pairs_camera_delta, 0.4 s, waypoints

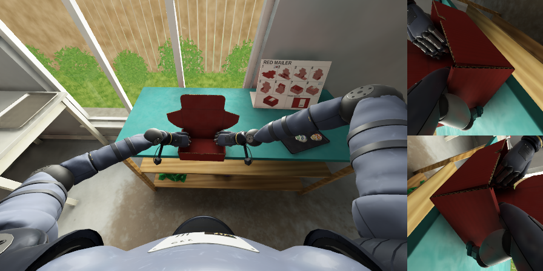R 105 40 754, 0 9 100, -100 -2 0, 14, tips 16 36 121, 19 64 125, 5 66 125, -13 64 121, -28 82 110. L -115 45 759, -6 9 99, -100 -6 -5, 3, tips 14 -37 122, 17 -56 123, 5 -56 123, -13 -55 121, -28 -58 110. Base. Head 0 53. Camera 1448, 0 -61 -79

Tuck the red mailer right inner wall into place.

R: position x=+0 y=+12 z=+18 rotation rx=-0.2 ry=+0.1 rz=-0.2 grip=-1 thumb thumb_x=+0 thumb_y=+1 thumb_z=+0 index index_x=+0 index_y=+1 index_z=-1 middle middle_x=+0 middle_y=+0 middle_z=+0 ring ring_x=+0 ring_y=+1 ring_z=+0 little little_x=+1 little_y=-12 little_z=+0 | L: position x=-2 y=+8 z=+8 rotation rx=+0.1 ry=+1.4 rz=+0.2 grip=-3 thumb thumb_x=+7 thumb_y=-35 thumb_z=-19 index index_x=+3 index_y=+18 index_z=-8 middle middle_x=+0 middle_y=+7 middle_z=-3 ring ring_x=+1 ring_y=+4 ring_z=-2 little little_x=+0 little_y=+0 little_z=+0 | base forward=+0 left=+0 turn_left=+0.0
